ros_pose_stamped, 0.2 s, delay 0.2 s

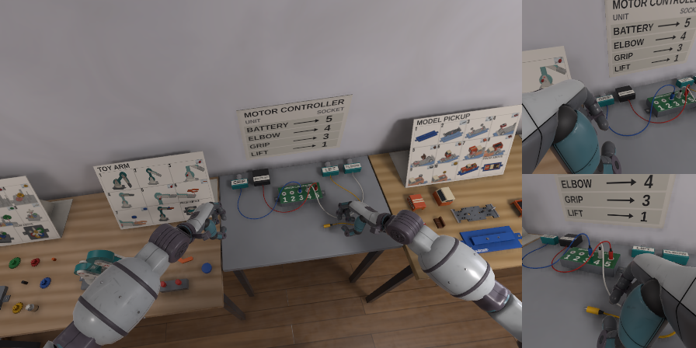R 583 -114 48, -4 54 -84, 100 7 0, 11, tips 24 36 133, 26 81 135, 9 55 93. L 590 315 180, -1 -46 -89, -100 1 1, 10, tips 24 -36 133, 26 -80 135, 9 -54 93. Base. Camera 186 162 1077, 55 0 -83, -12 -99 -8
right_pose: {position: {x: 0.5829, y: -0.1142, z: 0.0482}, orientation: {x: -0.655, y: -0.701, z: -0.192, w: 0.206}}
right_gripper: {position: 0.0112}
right_thumb: {thumb_x: 0.0239, thumb_y: 0.0360, thumb_z: 0.1329}
right_index: {index_x: 0.0259, index_y: 0.0807, index_z: 0.1353}
right_middle: {middle_x: 0.0088, middle_y: 0.0547, middle_z: 0.0931}
left_pose: {position: {x: 0.5900, y: 0.3147, z: 0.1800}, orientation: {x: 0.685, y: -0.689, z: 0.165, w: 0.169}}
left_gripper: {position: 0.0104}
left_thumb: {thumb_x: 0.0245, thumb_y: -0.0364, thumb_z: 0.1328}
left_index: {index_x: 0.0259, index_y: -0.0803, index_z: 0.1351}
left_middle: {middle_x: 0.0087, middle_y: -0.0541, middle_z: 0.0926}
base: {forward: 0.0000, left: 0.0000, turn_left: 0.000}

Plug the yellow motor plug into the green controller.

right_pose: {position: {x: 0.6015, y: -0.0767, z: 0.0160}, orientation: {x: -0.653, y: -0.703, z: -0.193, w: 0.203}}
right_index: {index_x: 0.0262, index_y: 0.0815, index_z: 0.1351}
right_middle: {middle_x: 0.0088, middle_y: 0.0547, middle_z: 0.0933}
left_pose: {position: {x: 0.5905, y: 0.3149, z: 0.1797}, orientation: {x: 0.685, y: -0.689, z: 0.165, w: 0.169}}
left_gripper: {position: 0.0107}
left_thumb: {thumb_x: 0.0245, thumb_y: -0.0365, thumb_z: 0.1328}
left_index: {index_x: 0.0254, index_y: -0.0801, index_z: 0.1351}
left_middle: {middle_x: 0.0088, middle_y: -0.0541, middle_z: 0.0927}
